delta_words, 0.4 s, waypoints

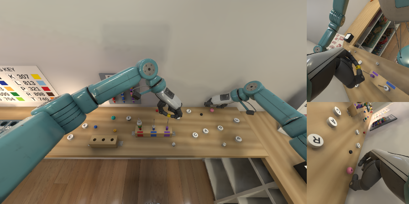R 348 517 476, 6 93 37, -98 0 17, 19, tips 17 23 106, 17 70 108, 6 44 74. L 67 404 316, 0 100 0, -94 0 35, 3, tips 18 -33 106, 18 -59 108, 6 -44 63. Base. Head 0 45. Camera 549, 0 71 71, 100 0 0

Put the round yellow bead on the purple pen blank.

R right 0 open 1t500500500i500500500m500500500 L down 19 away 2 tipaway 0 close 3t500496498i501506497m500500500 B500500500
